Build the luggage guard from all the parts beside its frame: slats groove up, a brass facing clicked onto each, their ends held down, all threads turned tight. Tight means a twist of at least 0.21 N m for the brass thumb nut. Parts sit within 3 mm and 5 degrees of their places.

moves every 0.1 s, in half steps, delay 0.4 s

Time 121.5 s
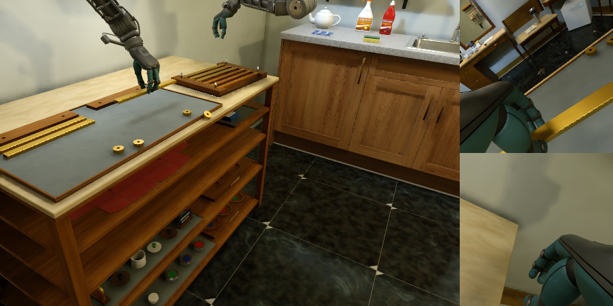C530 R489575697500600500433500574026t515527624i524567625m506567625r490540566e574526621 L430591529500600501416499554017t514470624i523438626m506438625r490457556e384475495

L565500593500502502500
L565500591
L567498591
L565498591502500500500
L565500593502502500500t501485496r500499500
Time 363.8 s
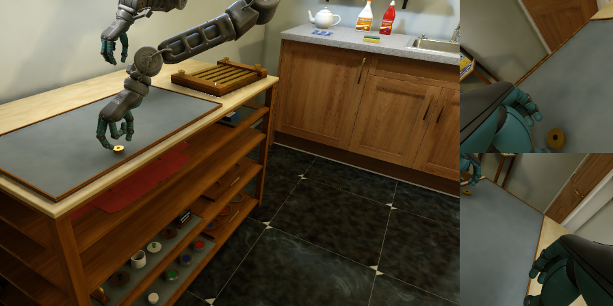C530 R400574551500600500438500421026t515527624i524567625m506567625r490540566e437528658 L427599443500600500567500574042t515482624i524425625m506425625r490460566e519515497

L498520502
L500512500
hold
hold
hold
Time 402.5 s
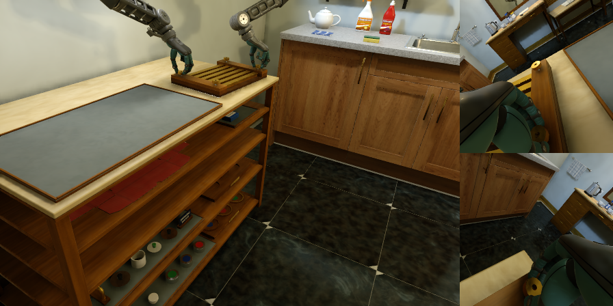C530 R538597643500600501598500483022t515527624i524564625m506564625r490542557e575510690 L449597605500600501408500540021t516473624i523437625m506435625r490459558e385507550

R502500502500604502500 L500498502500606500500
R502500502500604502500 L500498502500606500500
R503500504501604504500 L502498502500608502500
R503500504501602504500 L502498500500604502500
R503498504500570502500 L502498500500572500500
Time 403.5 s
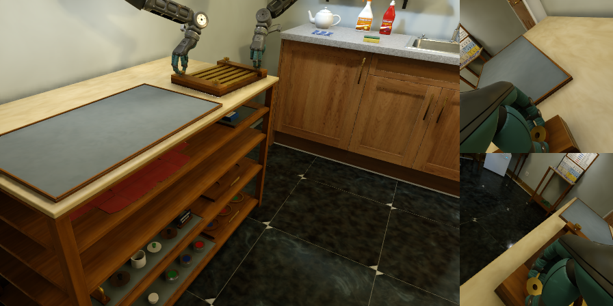C530 R538597643501600499467500406022t514528624i524564625m506565626r490543556e603487685 L449597606500600500555500584021t515473624i524438625m506436625r490457556e394512590

R504500501502492500500t499499500i500501500m500501500r500499500 L502498500500494500500t500501500i500499500m500499500
R504500501502476500500t499497500i500502500m500503500 L502498500500478500500t500503500i500497500m500497500
R502500500500456500500t499495500i500504500m500504500 L502500500500458500500t500504500i500495500m500495500
R500500498500426498500t500493500i500508499m500507499r500499504 L500502500500428500500t500506500i500491500m500493500r500501504
R500500498500402498500t501495500i500507500r500499505 L500502498500404500500t500504500i500490500r500501505
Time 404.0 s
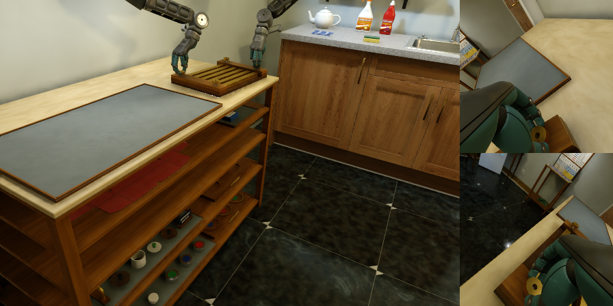C530 R538597643500600500466500406023t514528624i524565626m506566626r490543556e604486685 L449597606500600500555500584022t515474624i524437625m507435625r490457556e394512590

R498502498502388498500i500503500m500503499r500499505e436562516 L498500498500392500500i500495500r500501505e473496429
R500502498502384498500r500499505 L498500498500388500500r500501505
R500500498502382498500m500499500r500499505 L500500500500386500500r500501505
R500500498500384498500 L500500498500386500500
R500500498502384498500 L502500500500388500500
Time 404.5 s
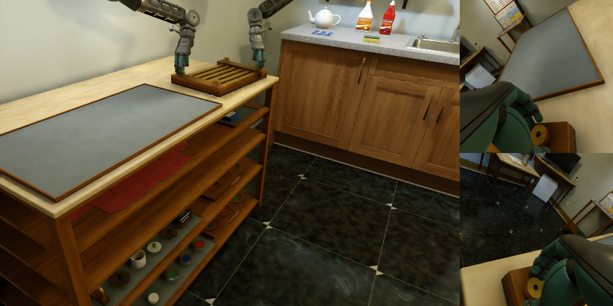C530 R538597643500600500523500403038t514521624i524574625m506574625r490542560e598493687 L449597605500600500500500600038t515480624i524426625m507427625r490458560e392513581

R500500500502384498500 L500502500500388500500
R500500498502384498500 L502502500502388500500
R500500498502384498500 L500500498502388500500
R498500500502384498500 L500500500502388500500
R498500500502388498500 L500500502502392500500
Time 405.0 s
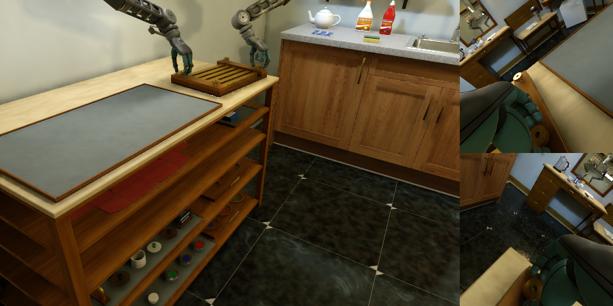C530 R538597643499600500595501469038t515520624i524573625m506573625r490540566e581507689 L449597606500600499416500554038t515480624i524426625m507427625r490459566e386510559

R500500500502420500500 L504498499502424500500
R502500500502464500500 L504498499502466500500
R500500502 L503500504502492500500
L500500502
hold
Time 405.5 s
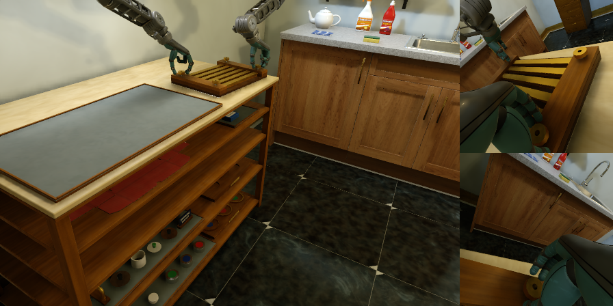C530 R538597643500600500577500563038t515520624i524573625m506573625r490540566e566512691 L448597606500600499408500460038t515480624i524426625m507427625r490459566e386502536

hold
Rt500504500i499495500m500496500 Lt500496500i500504500m500505500
hold
Rt500504500i500495500m500496500 Lt500496500m500505500
Rt500503500i500495500m500496500 Lt500497500i500503500m500505500
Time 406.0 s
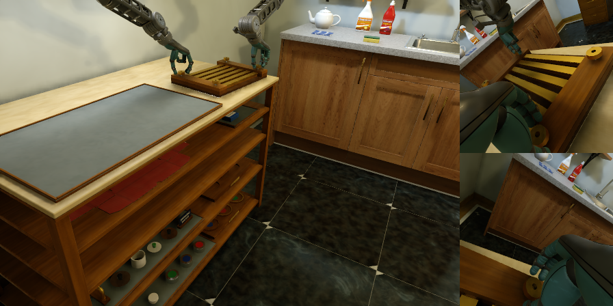C530 R538597643500600500572500569038t515520624i524573625m506573625r490540566e564513691 L449597606500600500412500453038t515480624i524426625m507427625r490459566e387501532

Rt500503500i500495500m500496500 Lt500497500i500503500m500505500
Rt500503500i500495500m500496500 Lt500497500i500503500m500505500
Rt500499500i500499500m500496500 Lt499496500i500503501m500499500
Rm500496500 Lt499501500i500503500
Rt500501500i500498499m501500500 Li500504500
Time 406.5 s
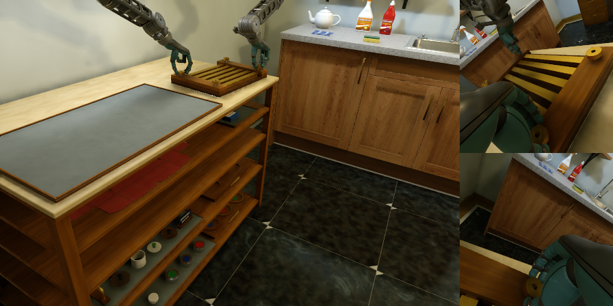C530 R538597643500600500572500569027t515525624i524566625m506567625r490540566e564513691 L449597606500600500411500454028t515475624i524431625m507433625r490459566e387501532

Rt501507499i499495499m500498499 Lt500499500i500501500m500501500
Rt501512498i499493498m500496498r500500497 Lt501493499i499503500m500504499r500500499
Rt501515497i499492498m499494498 Lt501490498i499504499m500505498r500500497
R500500500500512500500r500500497 L500500500500512500500t500493499m500504499
R500500500498550500500i499491498m500493498r500500497e510496502 L500500500500550500500t500492498r500500497
R500500500498586502500m500493497e519488507 L500500500500586500500t501491498i499505499m499504499r500500497
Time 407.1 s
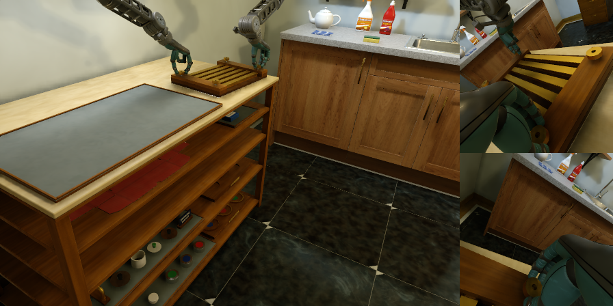C530 R538597643500600500572500569024t515525624i524564626m506564625r490540566e564513691 L449597606500600500411501454025t515475624i524435626m507433626r490459566e387501532

R500500500498602502500r500500497 L500500500500604500500t501490497m499505498
R500500500500606500500 L500500500500606500500t500489497i499506498r500500497
R500500500498606500500t503514496r500501497 L500500500500606500500t500487497m500506498e503528595
R500500500498606502500 L500500500500606500500t499486497i499506498r500499497
R500500500500606502500e569468489 L500498500498608500500
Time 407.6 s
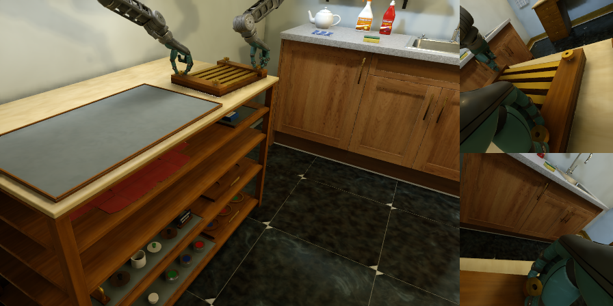C530 R538597643500600500594500534022t513526624i524563626m506563625r490540560e566512692 L449597606500600500400500493023t516473624i524435626m506435625r490459561e385503539

R502500500500606502500t503514496r500501499 L500498500498608500500r500499498
R502498502498606502500 L500500500500606500500
R502498502498604502500 L500500500500606500500
R502500502500604502500 L500498500500606500500t499487496r500499499
R502500502500606502500 L502498500500606500500
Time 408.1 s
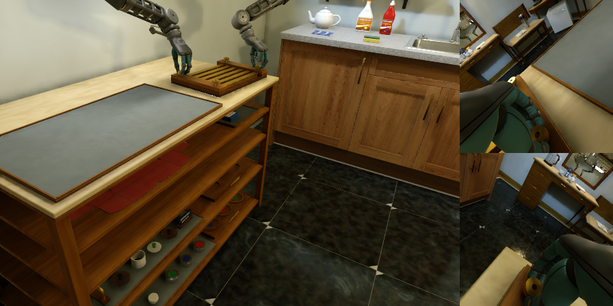C530 R538597643500600501583500444022t514526624i524563626m506563625r490542557e580506690 L449597606500600500436500577022t516472624i524436625m506435625r490458557e386510562

R503498504500606502500t504515497m500494498r500501499 L502498500500606502500
R505498503500592502500 L500498500500594502500
R505500503500554502500 L500498500500556500500
R502500502500520502500
Rt504512497i498491497m500490496
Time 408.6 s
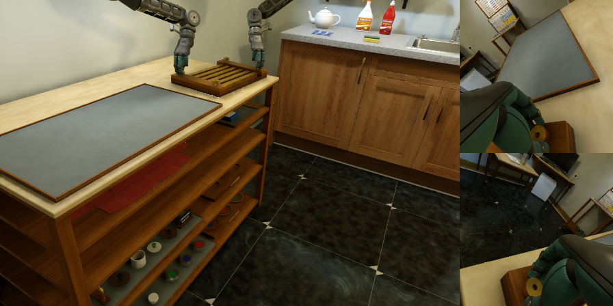C530 R538597643501600500503500400022t513526624i524563626m506563625r490542556e597494687 L449597606501600500525499597022t515473624i524436625m506435625r490457556e391512582

R502500502
Rt502508498i499494498m500494498 Lt499491498i499503499m500504499
R502500502502494500500t500502500i500498500m500499500 L502498500500496502500t500498500i500501500m500501500
R502500502502486500500t499499500i500501500m500502500 L502498500500488500500t500501500i500498500m500498500
R502500502500468500500t499496500i500503500m500504500 L502500500500470500500t500503500i500496500m500496500
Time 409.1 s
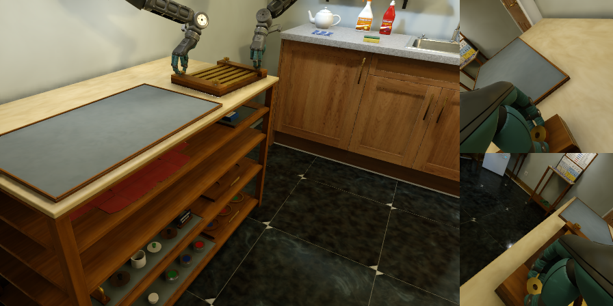C530 R538597643501600499468500405021t515528624i524563626m506565626r490543556e603487686 L449597606501600500556499583022t515473624i524437625m506435625r490457556e394512590

R502502500500446500500t500493499i500508499m500506499r500499501 L500500500500446500500t500506500i500493500m500493500r500500501
R500502498500418500500t500492500i499510499m500507499r500498505 L500500500500418500500t500506500i500492500m500493500r500501505
R497500496500396500500t500496500i499507499m500504499 L500500498500398500500t500503500m501496500r500503506
R497500496500386498500i499502500m500501500r500499505e434560516 L498502498500388500500i500498500r500502507e472496427
R500500498502386498500i500499500r500499505 L500502498500386500500r500501505
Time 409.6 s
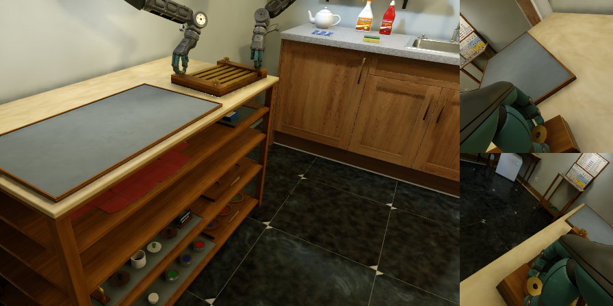C530 R538597643500600500483500401028t515525624i525567626m507569626r490543556e602488686 L449597606500600500544500590028t515476625i524433625m505432626r490457556e394512589

R500500500502386498500r500499505 L500500500500386500500r500500504
R500500498502384498500i500499500 L502500498500386500500
R500502498502384498500 L502500498500388500500
R498500500502384498500 L500500500500388500500
R500500500502386498500 L500500500502386500500
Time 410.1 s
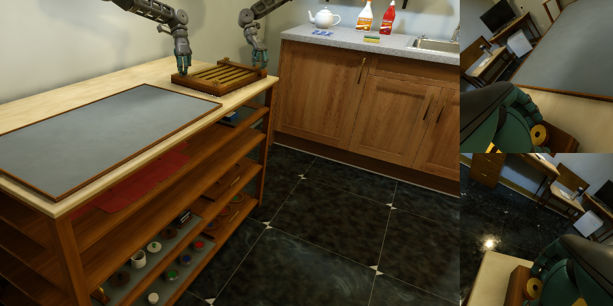C530 R538597643499600500568500427039t515520624i524574625m507573625r490540564e589501689 L449597606500600500454500589038t515480625i524427625m506427626r490460564e388512572

R500500500502386498500 L502500500502388500500
R500500498502390498500 L502500500502392500500
R500500500502400500500 L502500502502402500500
R500500500502438500500 L502498500502438500500
R502500500502476500500 L504498499502476500500
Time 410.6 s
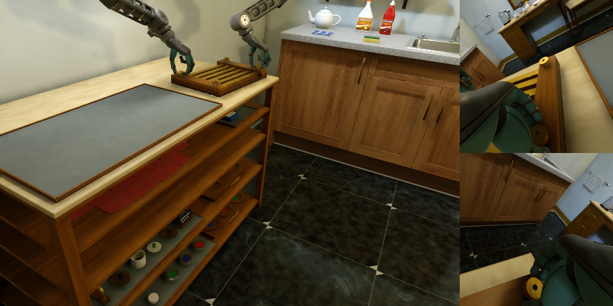C530 R538597643500600500598500519039t515520624i524573625m507573625r490540566e573511690 L449597605500600499400500508038t515480625i524427625m506427626r490460566e385506547

hold
hold
hold
hold
Rt500505500i500495500m500495500 Lt500494500i500505500m500506500
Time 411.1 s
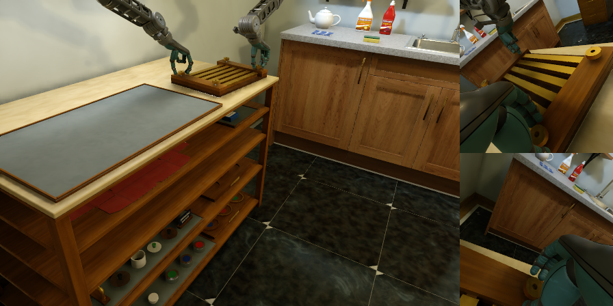C530 R538597643500600500572500569039t515520624i524573625m507573625r490540566e563513692 L449597606500600500412500453038t515480625i524427625m506427626r490460566e386501532

hold
Ri500495500m500495500 Lt500495500i500505500m500506500
Rt500504500i500495500m500495500 Lt500495500i500505500m500506500
Ri500495500m500495500 Lt499500500i500505500m500506500
Rt500504500i500495500m500495500 Li500505500m500501499
Rt500499500i500499500m500498500 Lt500500499i500505500
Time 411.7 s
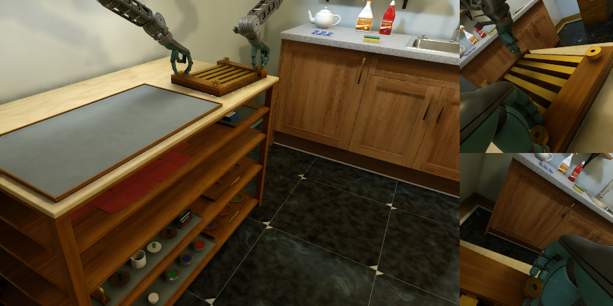C530 R538597643500600500572500569031t515523624i524570625m507569625r490540566e563513692 L449597605500600500411500454029t515476625i524431625m506431626r490460566e386501532

Rt500505499i499498499m500498499 Lt500495499i500501500m500503499
Rt501511497i499496498m499496498r500500497 Lt501490498i499502499m500506499r500500499
Rt501516496i499493498m499494497 Lt501487497i499504498m500508498r500500497
R498500500498522500500t501514496r500500497 L498502500500522500500i499505498
R500500500498562500500m500494498r500500497 L498502500500562500500t500489498r500500497
R500500500498594500500t502513497i499492498 L498500502500592500500r500500497
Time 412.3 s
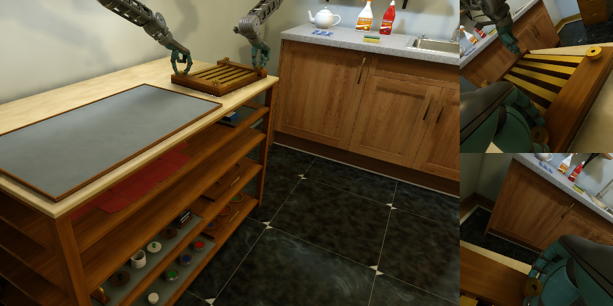C530 R538597643500600500572500569024t515525624i524565625m507564626r490540566e563513692 L449597606500600500411500454024t515475624i524437626m507435625r490460566e386501532

R500498500500604500500r500500497 L498500500500604498500t500488497
R500498500500604500500i499493498r500501497 L500500500500608498500t500486496i499506498m499508497r500500497
R500500500500604502500 L500500500500608500500t500485496i499507498m499509497
R502500502498604502500 L500500502500608500500r500499497e509524600
R502498502498604502500r500501498 L500500502500608500500
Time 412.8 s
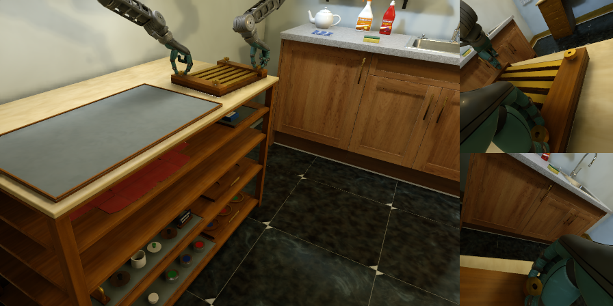C530 R538597643500600500593500538021t514528624i524564625m506563625r490540561e568512691 L449597606500600500401500489022t516474625i524436625m507436626r490460562e385503540

R502498502500604502500 L500500502500608500500r500499498
R502500502500604502500 L500500502500606500500
R502498502498604502500t503514496r500501499 L500500502500606502500
R502498502498604502500 L502498502500608502500t499485496r500498499
R502500502500602502500 L502498502500608502500
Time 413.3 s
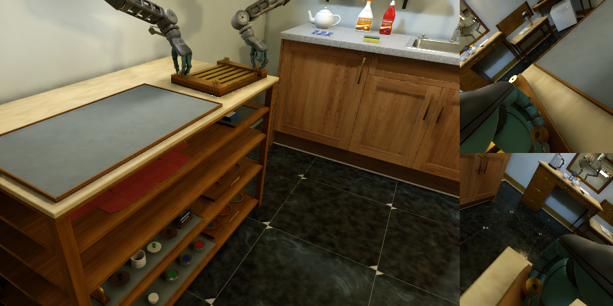C530 R538597643500600500585500448022t514527624i524564625m506563625r490541557e582506689 L449597605501600501433500575022t516473624i524437625m506436626r490459557e386510564

R504500501500602502500 L502498500500606500500
R504498501500582502500 L500498500500584500500
R504498501500542502500 L500498500498544500500
hold
Rt505513497i498492498m500493497 Lt499489497i499504499m500506498
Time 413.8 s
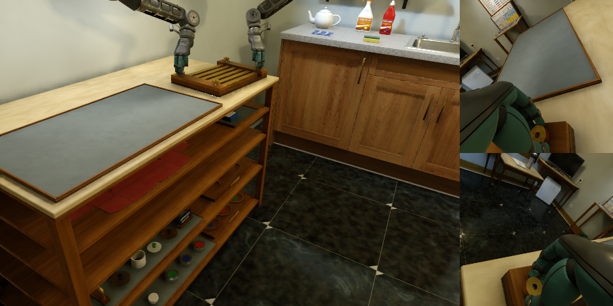C530 R538597643501600500508500400021t514528624i524564625m506564625r490543556e598493687 L449597606500600501522499597022t516473624i524437625m506436626r490457556e392512584

Lt499487497
Rt502506499i499496499m500496499 L502498500500498500500t499493499i500502500m500503499
R504500499502494500500t499500500i501500500m500500501 L502500500500496500500t500499500i501500500m500501500
R504500499502482500500t499498500i501502500m500502500 L502500500500484500500t500502500i500498500m500498500
R504500499500462500500t499496500i500504500m500504500 L502500500500464500500t500504500i500496500m500496500
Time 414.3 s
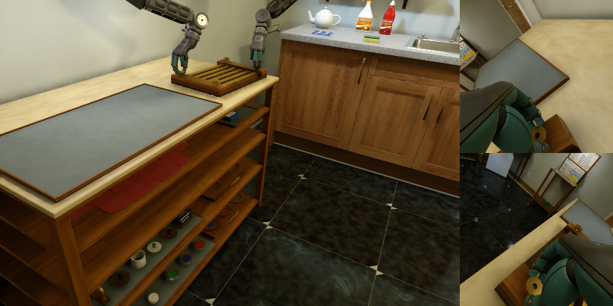C530 R538597643500600500471500404022t514528624i524565625m506564625r490543556e603487685 L449597606500600500557500582022t515474624i524437625m506436626r490457556e394512591

R504500499500438498500t500492500i500507500m500509499r500499502 L500500500500438500500t500507499i500491500m500490499r500501502
R500500498500410498500t500495500m500508499r500499505e454548515 L500500498500410502500t500504499m500492499r500501505
R498500498500394500500i500503500r500499505 L500500498500392502500t500501500i500495500r500501505
R496502499500388500500t501499500m500501500r500499506 L500500498500388500500m500499500r500501505e472494423
R500502498502386498500m500499500r500499505 L500502500500388500500r500501505
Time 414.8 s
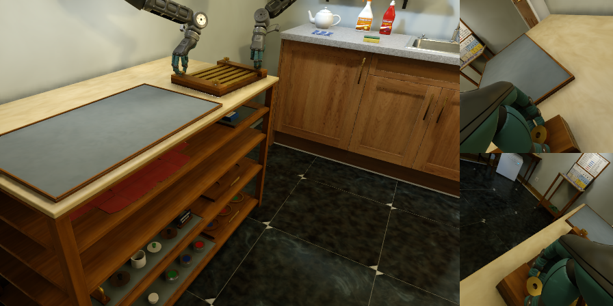C530 R538597643500600500483500401027t514526624i524568626m506567626r490543556e602489686 L449597606500600500546500589027t515477625i524435625m506434626r490457556e394512589

R498500498502386498500r500499504 L500502500500386500500r500501504
R498500498502386498500 L500500500502386500500m500501500r500501503
R500500498502386498500 L502500500502386500500
R500500498502386498500r500500501 L500500500502386500500
R500500498502386498500 L502500500500386500500
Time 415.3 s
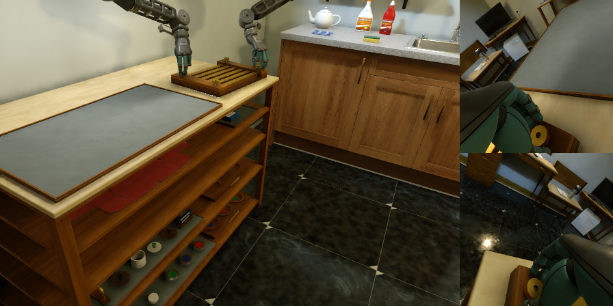C530 R538597643499600500566500425038t515520624i524573626m506574625r490541564e588502689 L449597606500600500459500591038t515480625i524427625m506426625r490459563e388512571

R498500500502388498500 L502500500502390500500
R498500500502392498500 L502500500502394500500
R500500500500412500500 L502500502502412500500
R500500498500450500500 L502498502502450500500
hold
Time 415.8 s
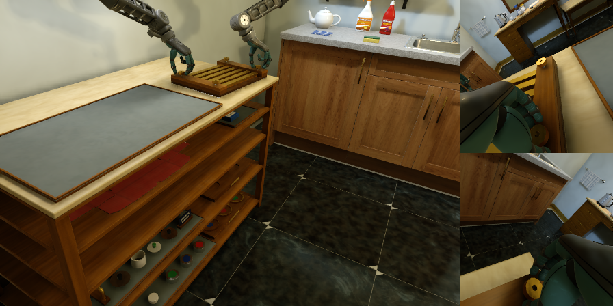C530 R538597643500600500599500515038t515520624i524573626m506574625r490540566e572511690 L449597606499600499401500512038t515480625i524427625m506427625r490460566e385506546

L500500502502498500500
R500500500
L502500498
hold
Rt500503500i500495500m500497500 Lt500496500i500504500m500504500
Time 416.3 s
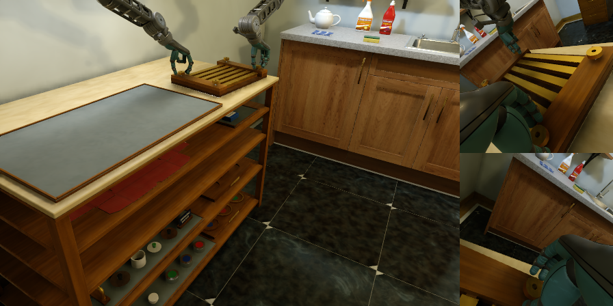C530 R538597643500600500572500569038t515520624i524573626m506574625r490540566e564513691 L449597606500600499412500453038t515480625i524427625m506427625r490460566e386501533

Rt500505500i500494500m500495500 Lt500494500i500505500m500505500
Ri500494500 Li500505500m500505500
Rt500504500i500494500m500495500 Lt500495500i500505500m500505500
Rt500504500i500494500m500495500 Lt500495500i500505500m500505500
Ri499498499m500495500 Lt499500500i500505500m500505500
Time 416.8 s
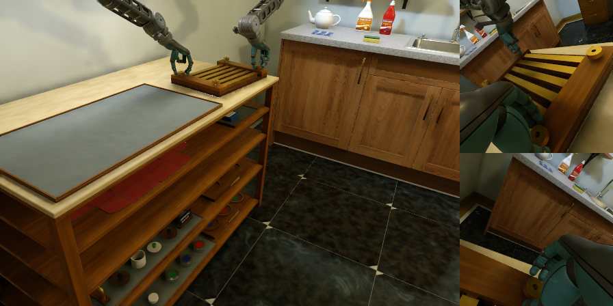C530 R538597643500600500572500569035t515522624i524571626m506572625r490540566e564513691 L449597606500600500412500453034t515478625i524429625m506429625r490460566e386501532

Rt500499500i499499499m500495500 Li500505500m500501500
Rt500503499i499495499m500499499 Lt500496499i499501500m500502499
Rt500509498i499492499m500498499r500500498 Lt501489498i499502499m500504498r500500499
Rt501512497m500497498r500500497 Lt501484496i499504498m500506497r500500497
R500500500500502500500t501510498i499493498r500500497 L500500500500502500500i499506498m500507497
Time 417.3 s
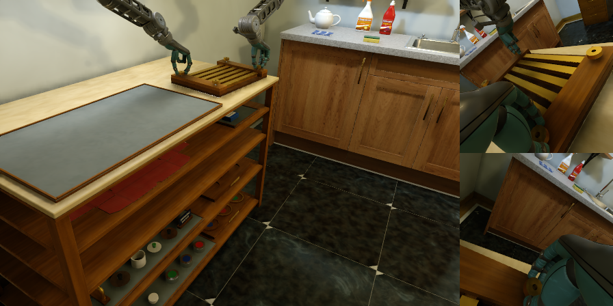C530 R538597643500600500572500569024t515526625i524565626m506565625r490540566e564513691 L449597606500600500412500453024t515474625i524436626m506435626r490460566e386501532

R500500500500534500500t501510498i499492498r500500497 L500500500500534500500r500500497
R500500500500574502500m500496499r500500497e511492504 L500500500500574500500r500500497
R500500500500598502500t501510498r500500497 L500500502500600500500
R500500500500606500500t502512497r500500497 L500500500500606498500t500485496i499507498m500508497r500500497
R502500498498608500500t503513497i498491497m500494498r500501497 L500500500500608498500
